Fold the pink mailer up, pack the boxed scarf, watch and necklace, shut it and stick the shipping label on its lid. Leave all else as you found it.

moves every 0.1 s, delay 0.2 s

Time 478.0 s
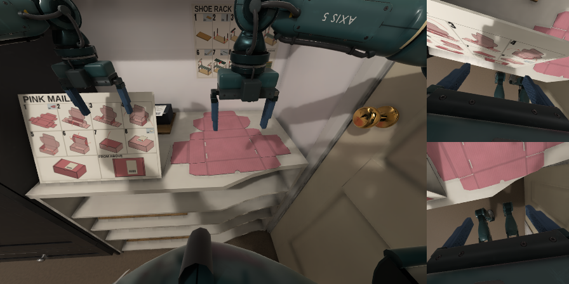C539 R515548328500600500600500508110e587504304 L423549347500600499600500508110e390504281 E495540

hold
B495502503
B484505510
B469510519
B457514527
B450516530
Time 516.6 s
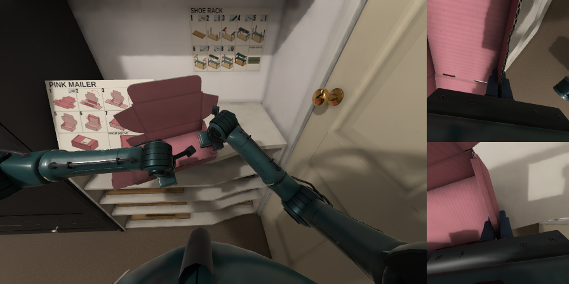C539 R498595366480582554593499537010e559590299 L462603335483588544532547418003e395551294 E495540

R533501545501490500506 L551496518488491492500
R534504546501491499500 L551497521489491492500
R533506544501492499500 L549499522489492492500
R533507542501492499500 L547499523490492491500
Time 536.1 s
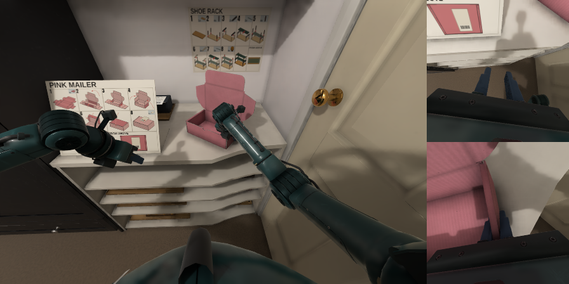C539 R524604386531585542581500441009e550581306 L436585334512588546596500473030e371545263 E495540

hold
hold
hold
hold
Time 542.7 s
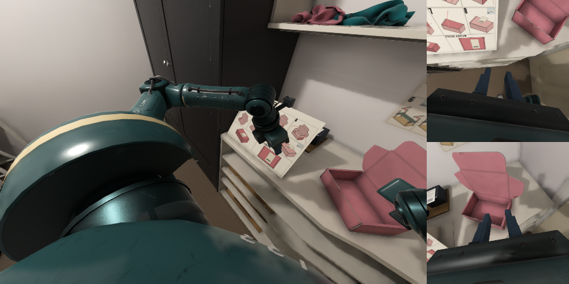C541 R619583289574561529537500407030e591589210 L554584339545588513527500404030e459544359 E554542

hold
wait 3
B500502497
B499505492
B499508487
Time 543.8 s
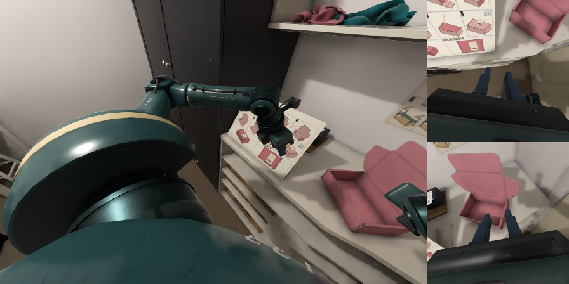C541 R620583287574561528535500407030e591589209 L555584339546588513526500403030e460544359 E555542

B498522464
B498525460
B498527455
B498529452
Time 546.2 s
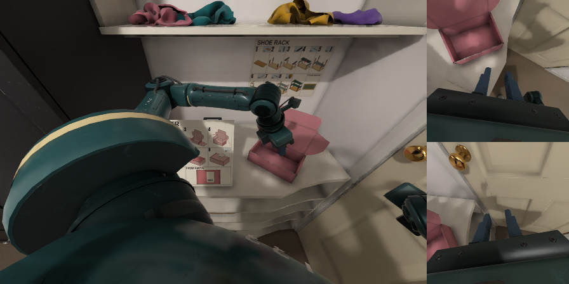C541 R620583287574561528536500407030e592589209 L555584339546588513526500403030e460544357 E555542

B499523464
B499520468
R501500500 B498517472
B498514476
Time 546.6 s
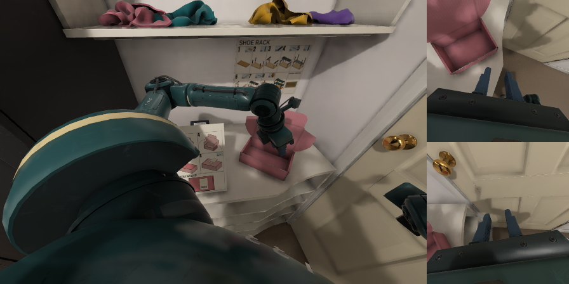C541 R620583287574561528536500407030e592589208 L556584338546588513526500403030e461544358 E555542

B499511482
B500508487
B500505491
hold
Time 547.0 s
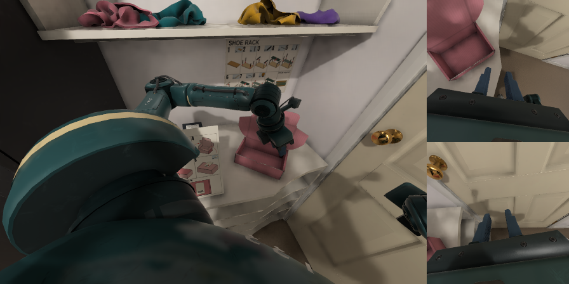C541 R620583287574561528535500407030e591589208 L555584339546588513526500403030e461544359 E555542

hold
hold
hold
L487507522497500506540
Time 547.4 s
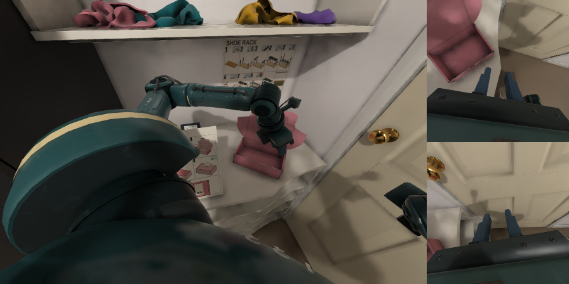C541 R620583287574561528535500406030e591589208 L555584339546588513526500403030e461544360 E555542

L474514545494500512540
L469517554492501514540
L470517552491501515540
L469516551490501515537
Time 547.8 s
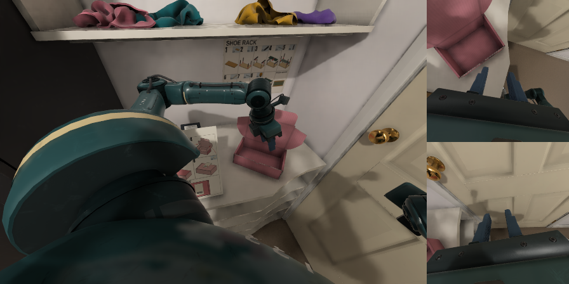C541 R620583287574561528535500407030e591589208 L548588351535593507526498403045e456543359 E555542

L467516550490501515500
L463516548491502515500
L459515544492502515500
L455514540494502514500e504499501
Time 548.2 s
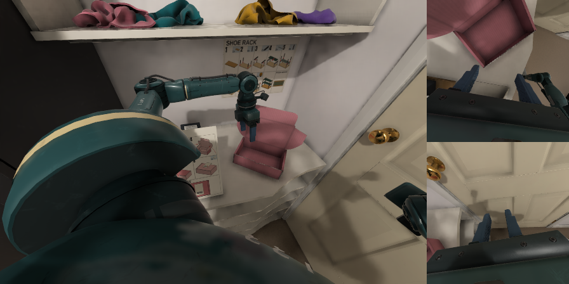C541 R620583287574561528535500407030e591589208 L534595373513599492526489404081e454543358 E555542

L451513535495503514500e501498500
L446510530497503513500e495499499
L443509526499503513500e490498498
L442508521500502512500
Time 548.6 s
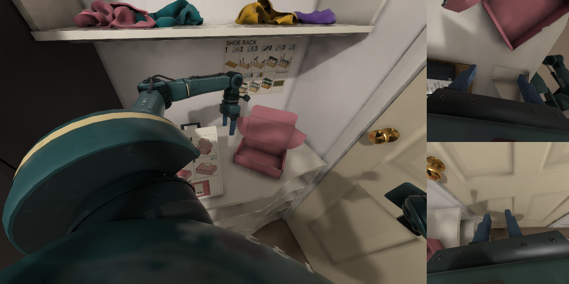C541 R620583287574561528535500407030e591589208 L514601390492598482525484404086e456544359 E555542

L441507518502502511500
L440507517503502510500
L440506516504502510500
L440505516505502510500
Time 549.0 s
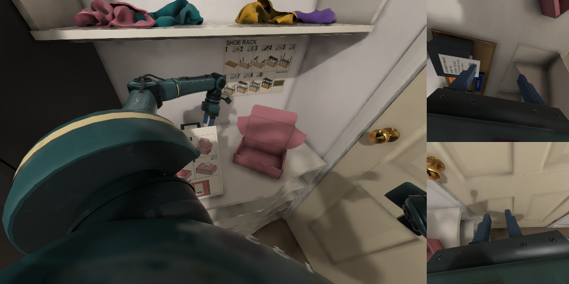C541 R620583287574561528535500406030e591589208 L488604399475595483524489403086e450543357 E555542

L439505515505501510500
L440504515505501510500
L442503515504501510500
L449503513503500509500
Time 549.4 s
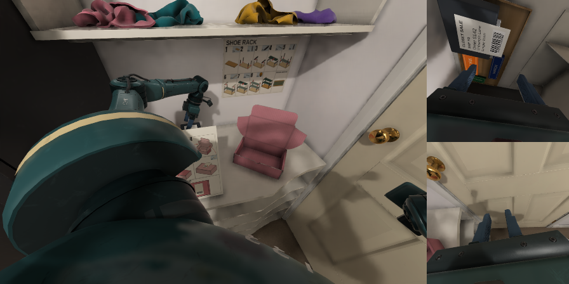C541 R620583287574561528535500407030e591589208 L462606406461592490523499403086e440541354 E555542

L460502509502500507500
L478501505501500504500
L493500502
hold
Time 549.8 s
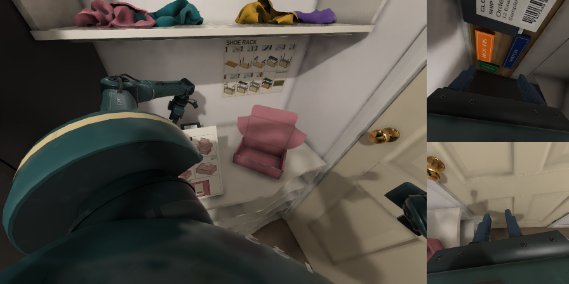C541 R620583287574561528535500407030e591589208 L441607411451587493522505403086e434540351 E555542

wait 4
L501500500
hold
hold
hold
L486509508503500492500
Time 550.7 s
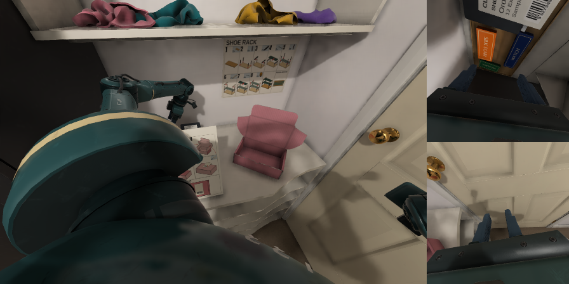C541 R620583287574561528535500406030e591589208 L441607411450587493522505403086e434540351 E555542

L471518516505500483500
L465524518505500479500
L470527517506500480500
L479526513505499485500
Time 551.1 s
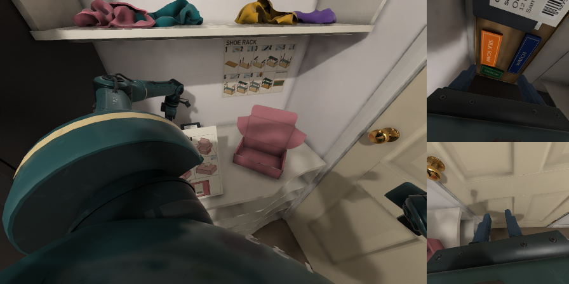C541 R620583287574561528535500407030e591589208 L433613416465594497523506403086e431539349 E555542

L486523507504499490500
L494515503
hold
hold
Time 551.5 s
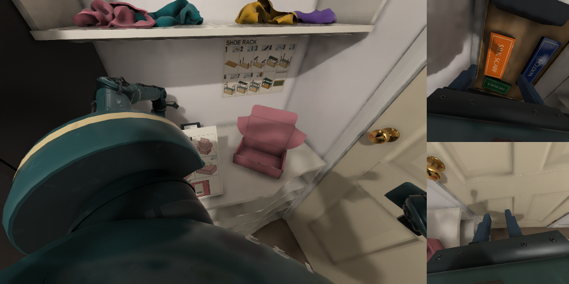C541 R620583287574561528535500407030e591589208 L425623420485599503525507403086e431540349 E555542

hold
hold
L500526500
L501550500
L501546501
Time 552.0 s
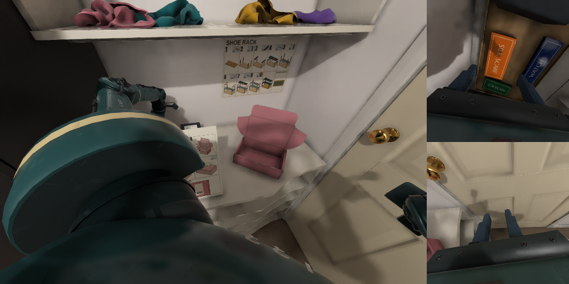C541 R620583287574561528535500406030e591589208 L425624420485599503525507403086e431540349 E555542

L499527500500501500495
L499511499
L500504500500500500500
L500501501500500500495
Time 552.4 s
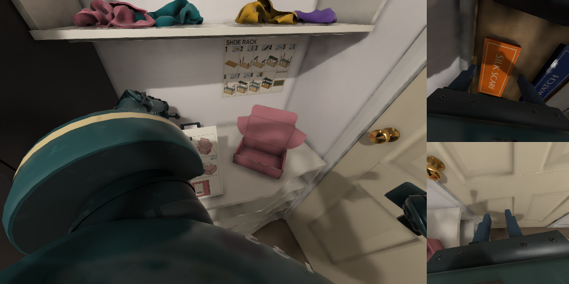C541 R620583287574561528535500407030e591589208 L425641420485599503524507403085e440551352 E555542

hold
L500500500500500500495
hold
L501500500500500500495
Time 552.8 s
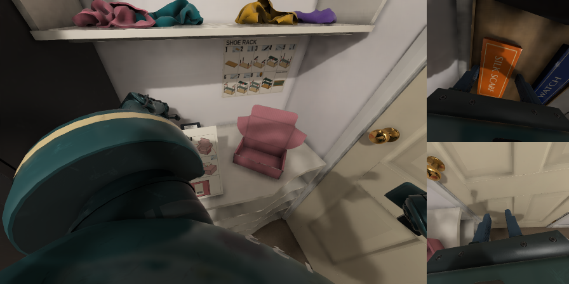C541 R620583287574561528535500406030e591589208 L425642420485599503524507403076e441553353 E555542

hold
L500500500500500500495
hold
L500500499500500500495
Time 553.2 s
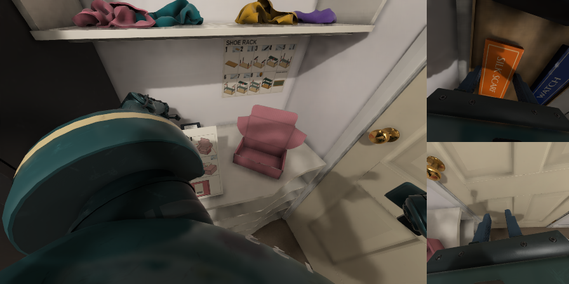C541 R620583287574561528535500406030e591589208 L425642420485599503524507403066e441553353 E555542

hold
hold
hold
L500500501500500500495
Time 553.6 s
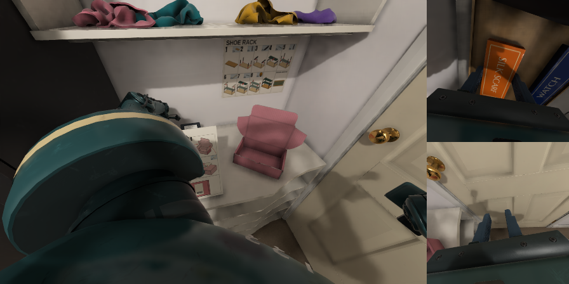C541 R620583287574561528535500406030e591589208 L425642420485599503524507403059e441552353 E555542

L500495500
L500488500
L500475499
L502461496
L502462496
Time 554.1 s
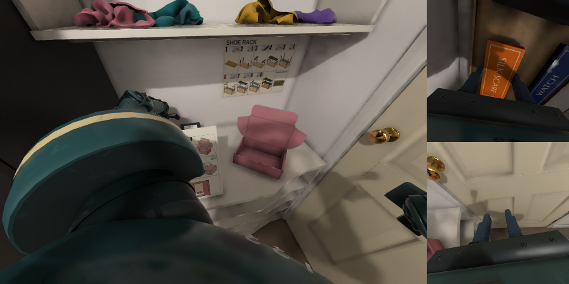C541 R620583287574561528535500406030e591589208 L425639420485599503524507403059e439550352 E555542

L501480498
hold
hold
hold
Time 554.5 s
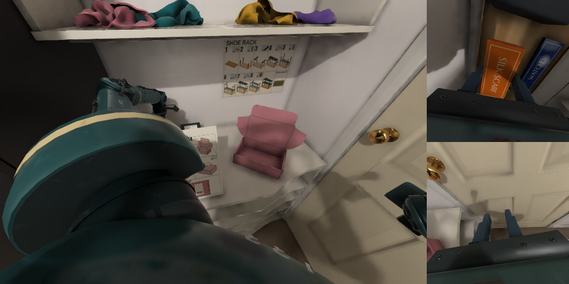C541 R620583287574561528535500406030e591589209 L426626419485599503524507403059e431541349 E555542

hold
L508476499497503499500
L517453497494506497500
L528450493491508494500
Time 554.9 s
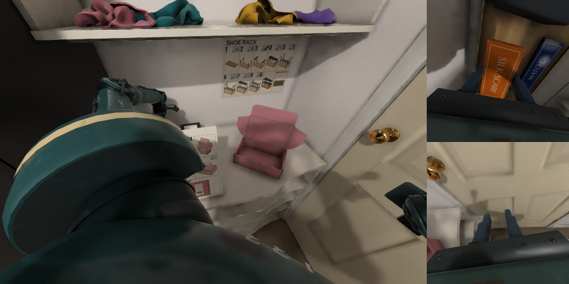C541 R620583287574561528535500406030e591589208 L426626419485599502524506403059e431541349 E555542

L539461489489508492500
L549477484488508492500
L555489479487508492500
L557495477488508491500
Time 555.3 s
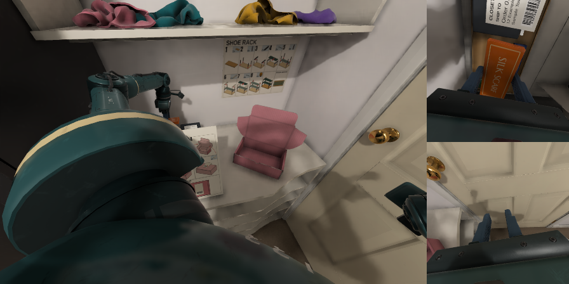C541 R620583287574561528535500406030e591589208 L440606416494599490513491401059e429538348 E555542

L557498477489508491500
L556500477491508492500
L556501476493507492500
L556502476495507493500
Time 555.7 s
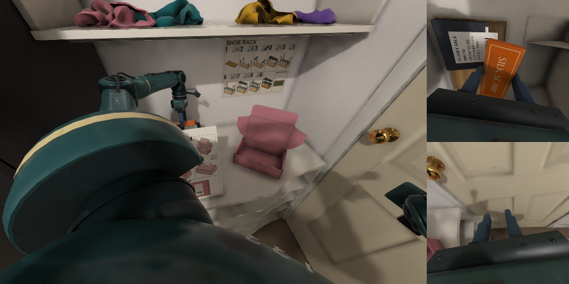C541 R620583287574561528535500406030e591589208 L464605406504596474498474404059e434539351 E555542

L555503477497507495500
L556503477500507497500
L557503477503507498500
L556503478506507499500e518503507
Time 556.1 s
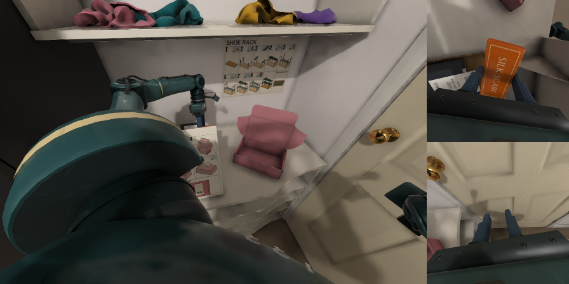C541 R620583287574561528535500406030e591589208 L489606395508594467486468406059e439542353 E555542

L556504479508507500500
L557505479511507502500
L557507480512507504500
L557508481513507505500
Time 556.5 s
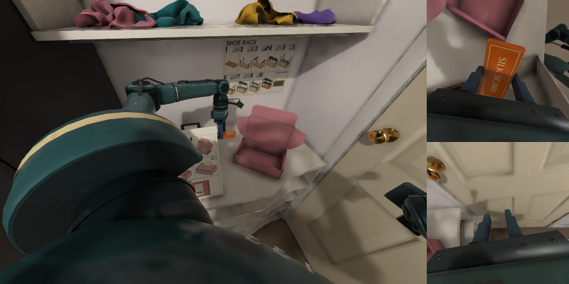C541 R620583287574561528535500406030e591589208 L514608385505597476475478406059e448544356 E555542

L556510483513507505500e549507506
L556514486513507505500
L557517490513507506500
L556523493511508505500
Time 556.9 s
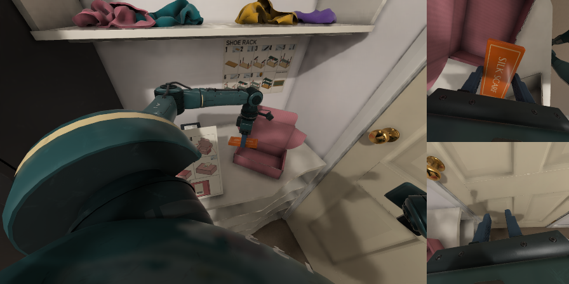C541 R620583287574561528535500406030e591589208 L538612377496600495466494406059e466548359 E555542

L551529495509508504500
L535541497505505503500
L520550499502502501500
L507549501
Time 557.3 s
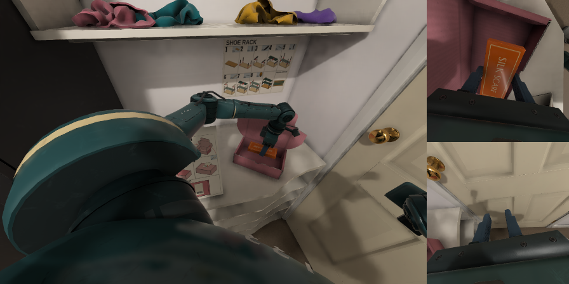C541 R620583287574561528535500406030e591589208 L562623374489599511456505411059e492553356 E555542

L501541500
L499524500
L499509500
hold
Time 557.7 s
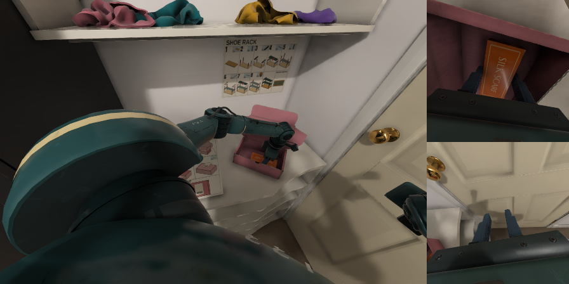C541 R620583287574561528535500406030e591589208 L565642374489599512455506411059e502563349 E555542

hold
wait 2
L499499501
hold
hold
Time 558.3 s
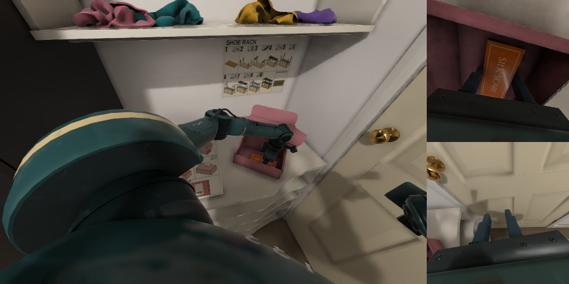C541 R620583287574561528535500406030e591589208 L565643374489599512455506411059e502564348 E555542

hold
L500501500500500500490
L500501500500500500513
hold
hold
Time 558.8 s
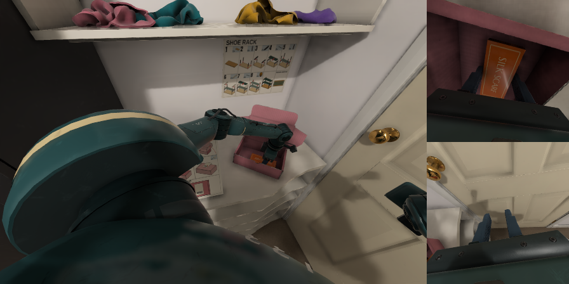C541 R620583287574561528535500406030e591589208 L565643374489599512455506411059e502564349 E555542

hold
L500496500
L500473500e495483509
L497450500e486474515
